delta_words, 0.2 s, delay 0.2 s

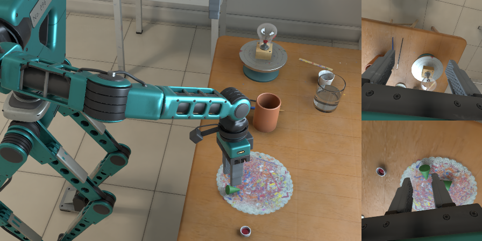R 130 969 724, 5 98 -21, -28 21 94, 36. L 101 769 1166, 0 100 0, 17 0 99, 94. Camera 1039, 0 73 68, 100 0 0

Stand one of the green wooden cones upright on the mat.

R right 1 down 32 near 1 tipaway 0 L right 0
